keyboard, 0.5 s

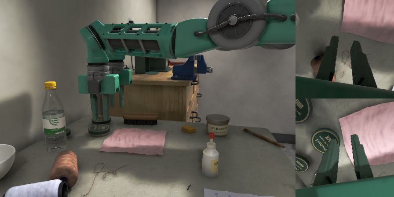R -116 213 810, 0 100 0, 98 0 -18, 23. L -145 213 652, 0 100 0, 99 0 -17, 23. Base. Camera 961, 0 22 98, 100 1 0

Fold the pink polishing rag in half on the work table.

R> f41 L> a1 f42
